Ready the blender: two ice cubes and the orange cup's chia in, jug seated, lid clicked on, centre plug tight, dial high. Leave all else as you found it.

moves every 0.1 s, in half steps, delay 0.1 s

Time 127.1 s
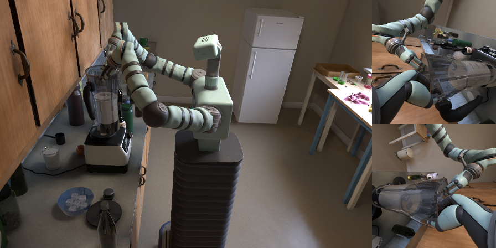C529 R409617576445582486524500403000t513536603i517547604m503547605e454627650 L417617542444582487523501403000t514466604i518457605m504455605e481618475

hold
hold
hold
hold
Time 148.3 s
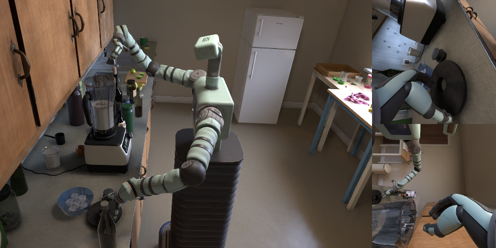C529 R411613604455565438552462423020t512523605i518556605m503556605e457647671 L431742475473593474568500427070t513502605i518420605m504419605e515660449

hold
hold
hold
hold
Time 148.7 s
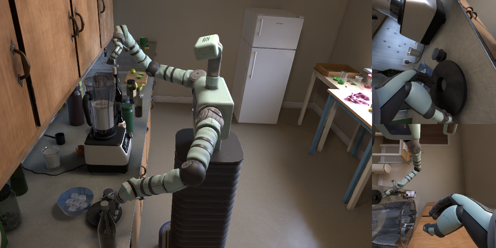C529 R411613604455565438552462423020t512523605i518556605m503556605e457647671 L431742475473593474568500427070t513502605i518420605m504419605e515660449

hold
hold
hold
hold
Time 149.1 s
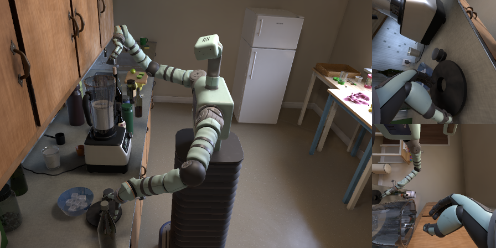C529 R411613604455565438552462423020t512523605i518556605m503556605e457647671 L431742475473593474568500427070t513502605i518420605m504419605e515660449

hold
hold
hold
hold
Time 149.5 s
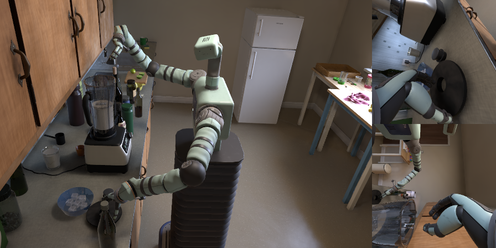C529 R411613604455565438552462423020t512523605i518556605m503556605e457647671 L431742475473593474568500427070t513502605i518420605m504419605e515660449

hold
hold
hold
hold
